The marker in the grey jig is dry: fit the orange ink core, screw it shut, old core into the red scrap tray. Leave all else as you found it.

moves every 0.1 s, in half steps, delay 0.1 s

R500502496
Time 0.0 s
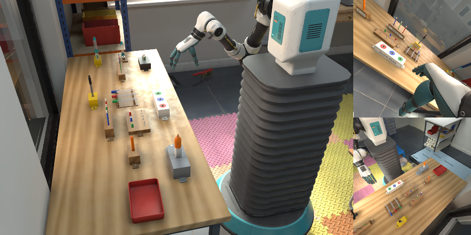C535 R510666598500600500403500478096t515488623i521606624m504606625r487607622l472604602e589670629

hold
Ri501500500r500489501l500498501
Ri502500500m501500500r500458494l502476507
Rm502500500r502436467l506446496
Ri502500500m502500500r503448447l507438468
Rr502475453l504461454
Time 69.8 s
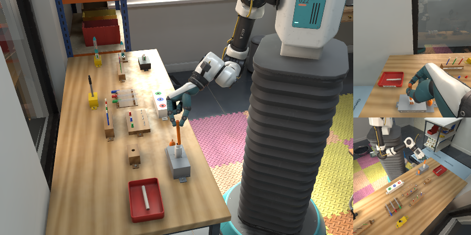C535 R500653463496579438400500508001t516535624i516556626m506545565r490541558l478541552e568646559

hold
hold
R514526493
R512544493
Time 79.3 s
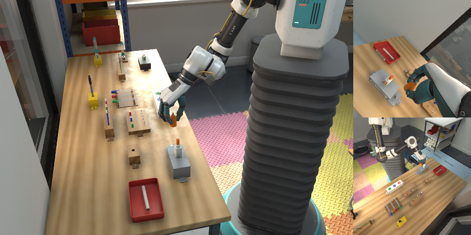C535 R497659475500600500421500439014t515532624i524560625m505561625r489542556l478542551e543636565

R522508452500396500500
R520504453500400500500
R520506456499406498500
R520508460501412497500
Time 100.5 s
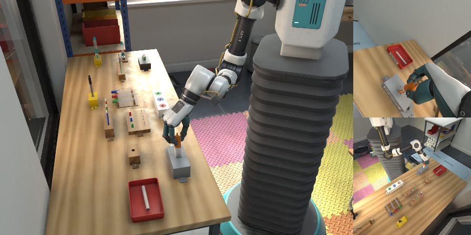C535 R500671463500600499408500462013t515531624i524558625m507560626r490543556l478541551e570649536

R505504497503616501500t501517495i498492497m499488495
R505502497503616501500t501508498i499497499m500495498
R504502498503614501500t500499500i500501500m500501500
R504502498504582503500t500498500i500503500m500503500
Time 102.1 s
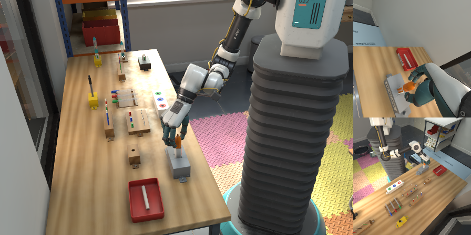C535 R500671463499600500450500414034t515522624i524571625m507571626r490541564l478540558e545639559

R511502499499398498500r500499501
R507502501501404497500r500499501
R504500500502406499500l500499501
R506496499500404500500
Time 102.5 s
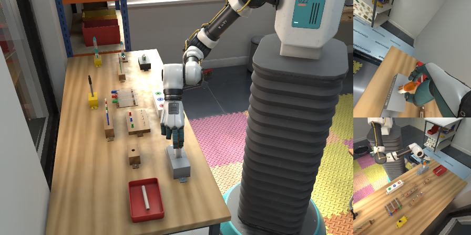C535 R500671462500600500516500401034t515523624i524571625m507571626r490540566l479540559e526625562

R510492497498398501500
R512486496496392502500
R514480493496384502500t500505500i500495500m500494500
R515476490496380505500
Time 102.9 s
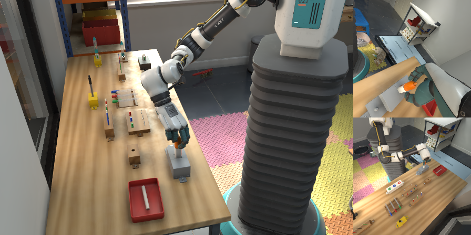C535 R500671462500600500575500434033t515523624i524571625m507571626r490540566l478539560e523626546

R516474487494396506500t500505500i500495500m500494499
R516474487494438506500t500505500i500495500m500494499
Rt500504500i500495500m500494500
Rt500504500i500495500
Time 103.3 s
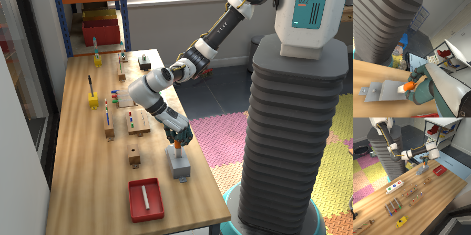C535 R500671462501600500598499483020t515529625i524564625m507563625r490540566l478539560e526629530

Rt500500499i500495500m500495500
Rt500503499i499498499m500498499
Rt501511497i499496498m499496498r500500498l501501498
Rt502520494i498493497m499493496r500500497
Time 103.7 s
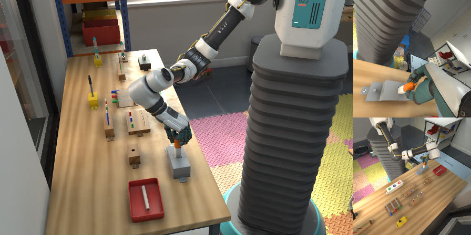C535 R500671462501600500598499483017t515529624i524561625m507560625r490540566l478539560e527629530

Rt503522493i499491497m499492496l501501497
Rr500500497l501500497
R509478491492502506500t502519494i498490497m500491496r500500497
R510480493494540506500r500500497l500500498
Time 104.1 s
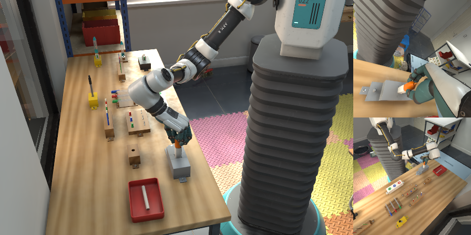C535 R500671462501600500598499482014t515532624i524561625m506560625r490540562l479540556e526629530

R511484494494582506500r500500497l500500498
R508488498496608505500
R507492501497610504500r500501497l500501498
R505498502499608503500
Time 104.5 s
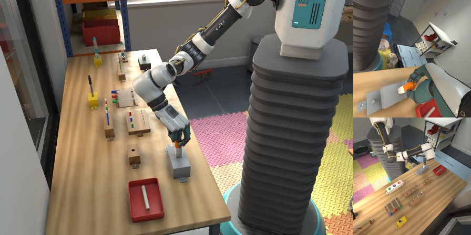C535 R500671462501600500573499432014t514532624i523561625m507560625r490540559l479540554e522625552

R504502500499600503500
R506502499501596502500r499501498l500501498
R506502499501594502500
R507504501501596502500
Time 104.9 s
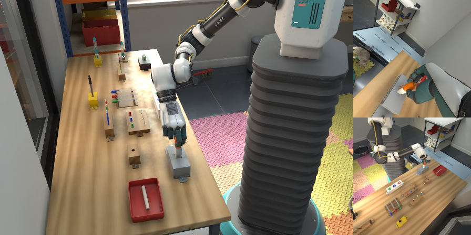C535 R500671462501600499513499401014t514532624i523561625m507560625r490541557l478541552e528626564

R509504500501598502500r500502499
R510506497501600502500
R512506493503604501500
R512506493503610501500
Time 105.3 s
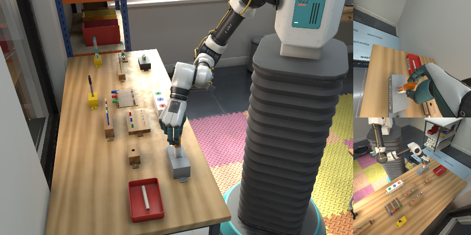C535 R500671463501600499447499415014t514532624i523561625m507560625r490543556l478541551e552643555

R512506493503614501500
R511506494504616503500
R509504495504618503500
R507504496501618502500t503518494m499491496
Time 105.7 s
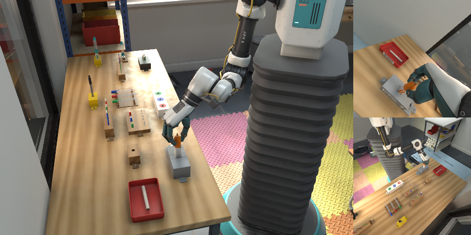C535 R500671463501600500402500479014t514532624i523561625m507560625r490543556l478541551e572649531

R507504496501616502500t501509498i499495499m499496499
R508502498503618501500t500499500i500501500m500501500
R508502498503588501500t500498500i500503500m501503500
Rt501496500i500505500m501505500
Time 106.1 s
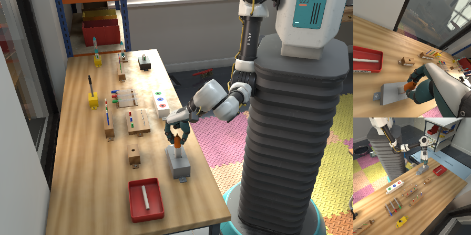C535 R500671462500600500417500555016t514530624i523562626m506561625r490543556l478541551e571645513

R506500499501482502500t501492500i500509500m500510500r500498502l500499501
R506500499500428500500t502492500i500507500r500499504l500499503
R508502498500394500500t501496500r500497505l501497504
R510504497501382502500r500499506l501499506
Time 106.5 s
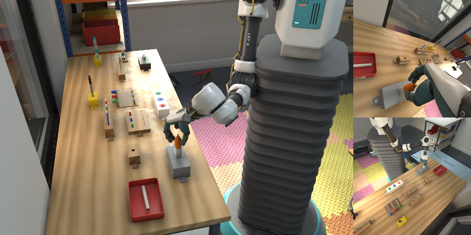C535 R500671463500600500407500538033t515522624i523570625m507570625r490541558l478540553e573647521

R511504494499380503500r500500504l500500504
R511504494498380501500r500500504l500500503
R510504493498380501500l500500502
R511504494500380500500r500500502
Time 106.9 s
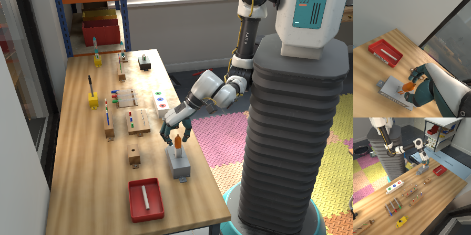C535 R500671463500600500409500459034t515523624i523571625m506571625r490540564l478539558e565648543

R512502496500382500500r500500502l501500501
R511502499499386498500
R511502499499392498500
R509502500499398498500
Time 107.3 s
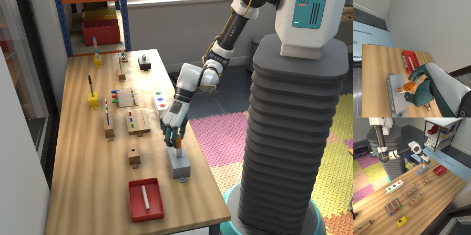C535 R500671463500600500465500406034t515523624i523571625m506571625r490540566l479539559e539635562

R507502501502404499500
R505502502502406499500
R506498499500404500500
R510492497498400501500
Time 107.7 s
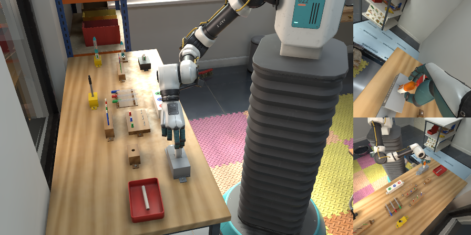C535 R500672462500600500530501405034t515523624i523571625m506571625r490540566l479539559e524624560

R511486494498394501500
R514480493496386502500t500505500i500495500m500495500
R514478488496380505500
R514476488494394506500t500505500i500495500m500495500
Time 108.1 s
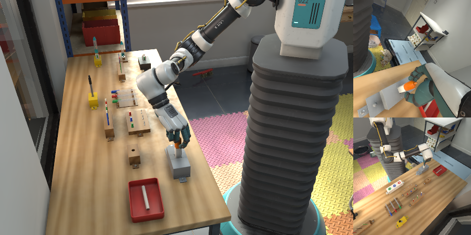C535 R500672462500600500585500448029t515525624i523569625m506569625r490540566l479539559e524628539

R516474487494432506500t500504500i500495500m500495500
Rt500504500i500495500m500495500
Rt500504500i500495500m500495500
R509474491t500504500i500495500m500494500
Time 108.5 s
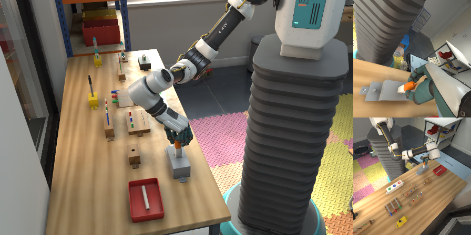C535 R501672462501600500598499483019t515529624i523563626m506563626r490540566l479539559e527629530

Rt500501500i500499500m500499500
Rt500508498i500496499m500497498r500500499
Rt501516494i499493497m499494496r500500497l500500498
Rt502521492i498491496m499491495
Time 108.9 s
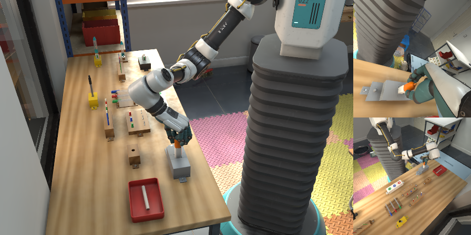C535 R500671462501600500598499483016t515530625i524561626m507562626r490540566l479539559e527629530

Rt502519493r500500497l501500497
R510478488492496506500t502519494i498490497m500490497r500500497
R509480491492524506500r500500497l501501498
R510484493494568506500m500490496r500500497l500500498
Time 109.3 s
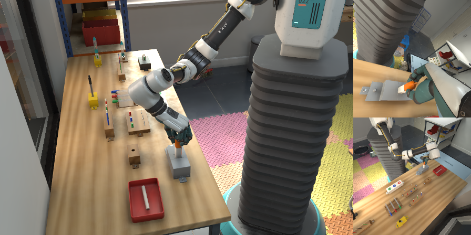C535 R500671462501600500598499481014t515532624i524561625m506561625r490540562l479539556e526629532

R508488498496598505500r500500497l500500498
R507490501497610504500
R505494502497608504500t503519494r500501497l500501498
R504500500500602504500
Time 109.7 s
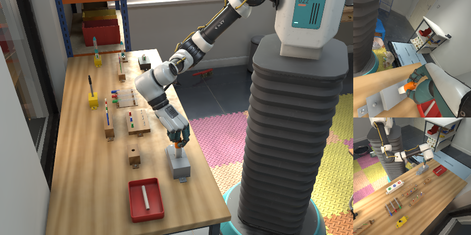C535 R500672463501600501564500424014t514532624i524560625m506561625r491540559l479539554e522624555

R504502500499598503500
R506502499501594502500t504519494r499501499l500501499
R507504501501594502500
R508504498501596502500
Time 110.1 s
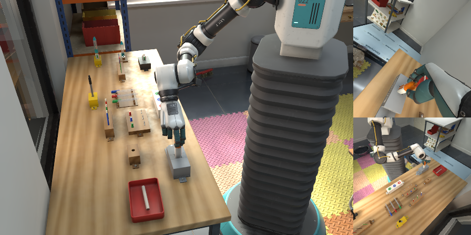C535 R500671462501600500503499400014t515532624i524560625m506561625r490541557l479541552e531629564

R510504497501598502500i498490496r500501499l500501499
R512504496501602502500
R511504494501608502500
R511504494501614502500
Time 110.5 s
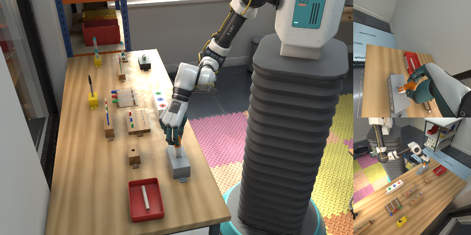C535 R500671463501600499438500422013t514532624i524560625m506560625r490542556l478542551e556645552

R511504494503616501500
R509504495504608503500t507519493r500501500
R508502498502580504500
R506502499501554502500t512519494
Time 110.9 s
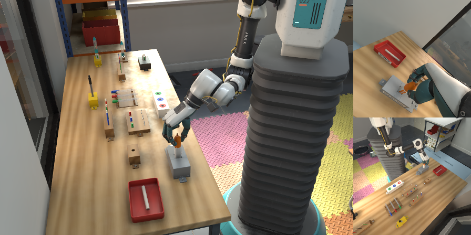C535 R500671462500600500401500487013t509532624i524559625m506560625r490543556l478542551e573649531

R506502499501540502500
R507502496501538502500
R509502495501538502500t513520494i498490497m500494498
R507502496500538500500
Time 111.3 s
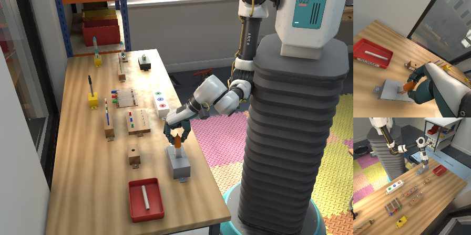C535 R500671463499600500401499517011t509533623i524559625m506558624r490543556l478542551e574648523

R504498503500500500500t515520493
hold
hold
Rt515520493i496488496m499496498
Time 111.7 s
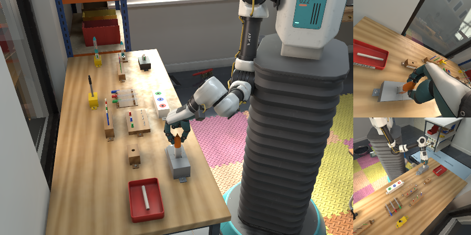C535 R500671463500600500402500521010t510533624i525560625m506557624r490543556l478542551e573648524

hold
hold
Rt513520493i498488495m500497498
hold
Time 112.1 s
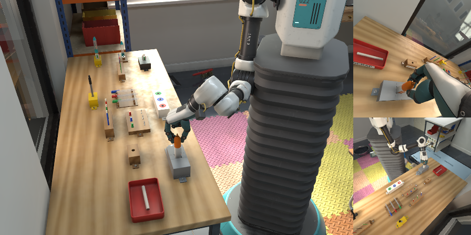C535 R500671464500600500402500521009t514533624i523560626m506553622r490543556l478542551e573648524

hold
hold
R505502493498462501500
R505504493498432501500t508515495i498491497
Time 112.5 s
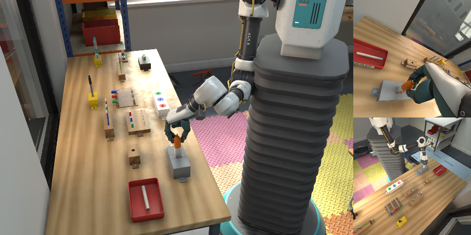C535 R500671464500600501402500520008t515533624i524561625m506551621r490543556l478542551e573648526

R507502492498440501500t503505499i499497499
R509502491498470501500t498499500i500501500m500501500
R509502491t497497500i501502500m500504500
R510498493500498500500t498495500i501504500m500506501
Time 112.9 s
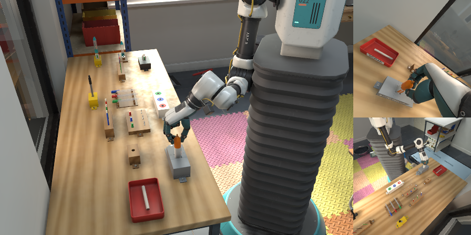C535 R499671464500600500401500489011t516531625i523563626m506552621r490543556l478542551e572649532

R511478494t499484500i500515500m500519503r500499502l501498502
R510456497498498501500t500476499i500522499m500526503r500498506l500499503
R512436505488500502500t500482500i500517500m500524503r500499504l501498506
R515432512476504501500t500491500r500499503l500499503
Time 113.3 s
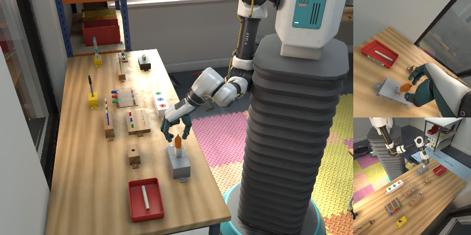C535 R499665464500600499401500489049t515513624i524580625m506574624r490541560l478541553e571649531

R516444521462510500500t500499500m500506501r500500502
R515462528452512498500l500500502
R517476532449514498500m500502500r500500502
R521482527452512498500r500500502
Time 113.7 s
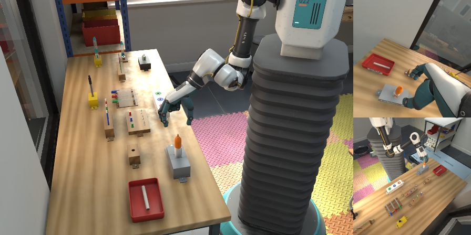C535 R500654469499596472400498498060t515509624i524584626m506583625r490541562l478540557e565648549

R525490516462508497500r500500502l500500502
R523494506474504498500r500500502
R522502495486502499500
Rr500499501
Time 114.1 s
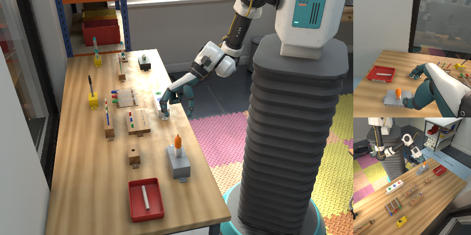C535 R500650474497587451400499506061t515509624i524584626m506585625r490541565l478540559e560643565

R522510486r500499501l501499501
hold
hold
hold
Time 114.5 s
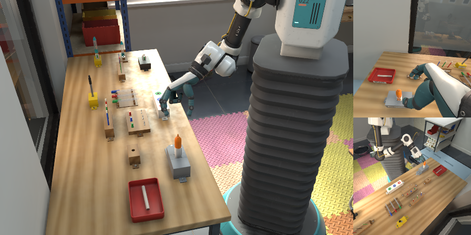C535 R501650474496586450400500506061t515509624i524584626m506585625r490540566l479539560e561643566

R521510489
R524512490
R524512490
hold
hold
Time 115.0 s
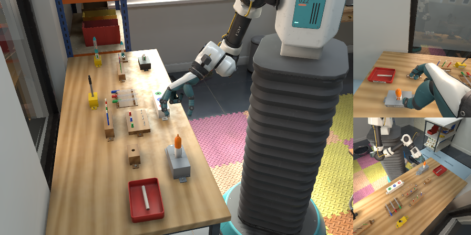C535 R501650474496587450400499506061t515509624i524584626m506585625r490540566l479539560e561643566

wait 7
R523510488
hold
hold
hold
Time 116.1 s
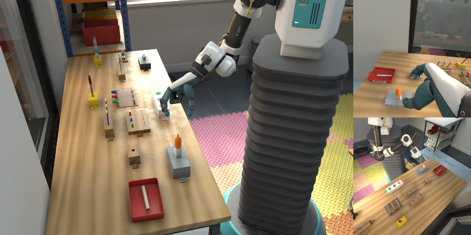C535 R501650474496587450400499506061t515509624i524584626m506585625r490540566l479539560e561643566

hold
hold
hold
hold
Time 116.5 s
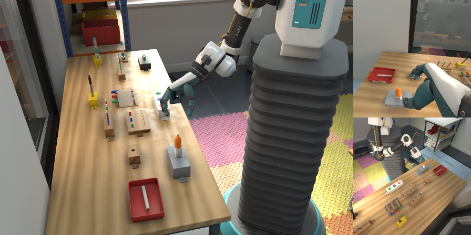C535 R501650474496587450400499506061t515509624i524584626m506585625r490540566l479539560e561643566

done
